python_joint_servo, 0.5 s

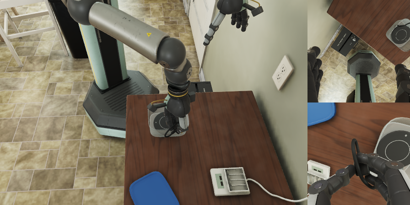R joints 77 5 -74 32 -76 -27 -55, 731 -132 116, 20 -6 -98, -95 25 -21, 20, tips 0 -14 143, 23 4 142, 0 24 148, -23 17 147. L joints 119 14 -122 73 -75 34 -124, 627 128 324, 0 0 -100, 0 -100 0, 126, tips 0 76 145, 23 -74 147, 0 -74 147, -23 -74 147. Torso joints 761. Camera 1020 -442 813, -48 35 -80, 59 81 0
right.servo_j([1.345, 0.095, -1.291, 0.557, -1.331, -0.472, -0.961])
right.gripper.move(0.020)
right.move_thumb(0.000, -0.014, 0.143)
right.move_index(0.023, 0.004, 0.142)
right.move_middle(0.000, 0.024, 0.148)
right.move_ring(-0.023, 0.017, 0.147)
left.servo_j([2.080, 0.238, -2.131, 1.282, -1.305, 0.589, -2.158])
left.gripper.move(0.126)
left.move_thumb(0.000, 0.076, 0.145)
left.move_index(0.023, -0.074, 0.147)
left.move_middle(0.000, -0.074, 0.147)
left.move_ring(-0.023, -0.074, 0.147)
torso.move(0.761)

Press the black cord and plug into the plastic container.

right.servo_j([1.277, 0.110, -1.173, 0.698, -1.458, -0.690, -0.186])
right.gripper.move(0.005)
right.move_thumb(0.000, 0.001, 0.136)
right.move_index(0.023, 0.006, 0.143)
right.move_middle(0.000, 0.006, 0.142)
right.move_ring(-0.023, 0.005, 0.142)
